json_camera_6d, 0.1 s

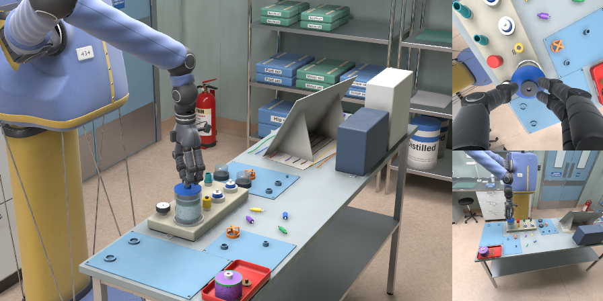R -118 78 2184, 0 92 38, 49 33 -81, 35, tips 0 -30 177, 15 28 179, -15 29 178. Base. Camera 1052, 0 -92 -38
{"arm": {"position": [-0.118, 0.078, 2.184], "rotation": [0.872, -0.190, 0.451, 0.490, 0.332, -0.806], "gripper": 0.035, "thumb": [0.000, -0.030, 0.177], "index": [0.015, 0.028, 0.179], "middle": [-0.015, 0.029, 0.178]}, "base": [0.000, 0.000, 0.000]}

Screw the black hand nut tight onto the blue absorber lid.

{"arm": {"position": [-0.119, 0.078, 2.183], "rotation": [0.859, -0.199, 0.472, 0.512, 0.328, -0.794], "gripper": 0.035, "thumb": [0.000, -0.029, 0.177], "index": [0.015, 0.028, 0.178], "middle": [-0.015, 0.028, 0.178]}, "base": [0.000, 0.000, 0.000]}
